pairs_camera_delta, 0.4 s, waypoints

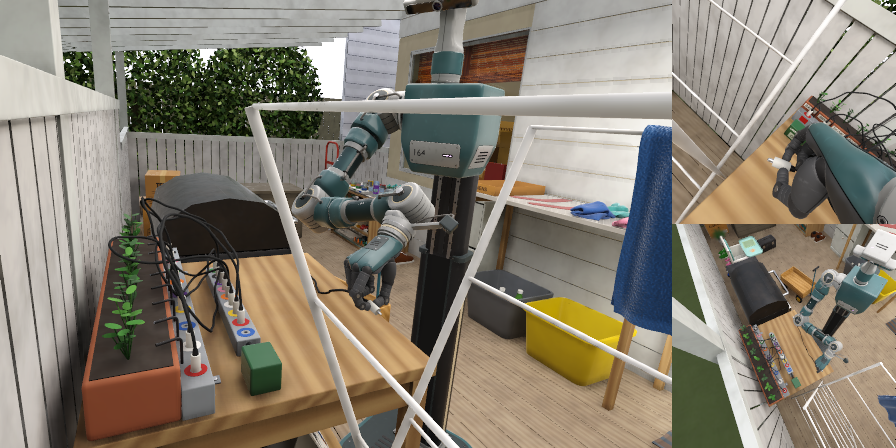R 59 155 729, -11 99 5, -74 -5 -67, 2, tips 18 34 106, 19 58 108, 7 45 62, -10 43 56, -22 42 51. Base. Camera 421, 6 -97 -25

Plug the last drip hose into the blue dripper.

position x=-73 y=-34 z=-13 rotation rx=+11.4 ry=-16.4 rz=+15.8 grip=-2 thumb thumb_x=+1 thumb_y=+6 thumb_z=-3 index index_x=+1 index_y=-5 index_z=-3 middle middle_x=+0 middle_y=+0 middle_z=+0 ring ring_x=+0 ring_y=+0 ring_z=+0 little little_x=+1 little_y=-1 little_z=+1 | base forward=+0 left=+0 turn_left=+0.0
